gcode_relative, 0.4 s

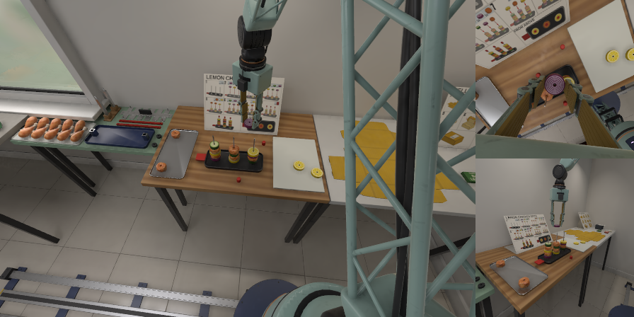R 719 236 232, 1 -1 -100, -59 -81 0, 49. Camera 56 218 786, 62 7 -78, 11 -99 0

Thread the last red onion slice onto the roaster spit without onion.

G91 G1 X-44.4 Y50.2 Z-7.5 A0.0 B0.0 C0.0 S44.9
